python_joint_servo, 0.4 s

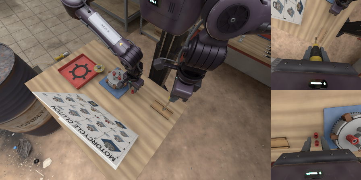R joints 77 5 -113 97 -67 -15 1, 334 33 896, 0 1 -100, 0 -100 -1, 33. L joints 135 61 -126 133 -80 18 87, 359 247 1142, -1 1 -100, -94 -34 0, 29. Torso joints 862. Base. Camera 611 255 1539, -38 -28 -88, -65 76 4
right.servo_j([1.352, 0.090, -1.970, 1.685, -1.169, -0.270, 0.011])
right.gripper.move(0.033)
left.servo_j([2.352, 1.060, -2.196, 2.316, -1.396, 0.314, 1.512])
left.gripper.move(0.029)
torso.move(0.862)
base.move(0.000, 0.000, 0.000)

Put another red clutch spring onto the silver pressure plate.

right.servo_j([1.323, 0.080, -1.993, 1.647, -1.139, -0.286, -0.016])
left.servo_j([2.353, 1.059, -2.196, 2.316, -1.397, 0.315, 1.512])
left.gripper.move(0.000)
